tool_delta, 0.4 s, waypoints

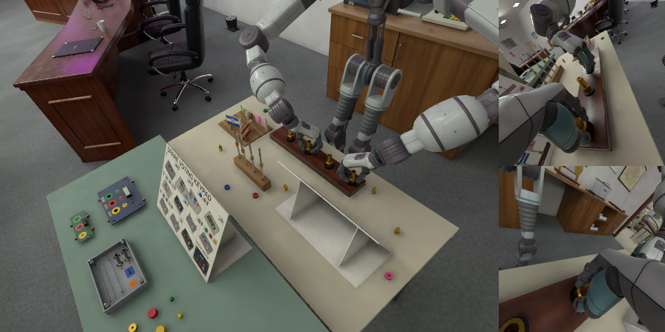R 141 959 966, -1 100 1, 97 1 -25, 18, tips 22 37 153, 33 76 154, 8 76 154. L 291 958 764, -1 100 0, 88 1 -48, 19, tips 23 -37 153, 34 -76 155, 9 -76 155. Base. Camera 1017, -10 73 68, 99 14 0

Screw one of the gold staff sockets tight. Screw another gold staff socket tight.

R500502500499499565485t502511497i499496499m500497499 L500500500499500563485t499488496i499504499m500506497 B500500500
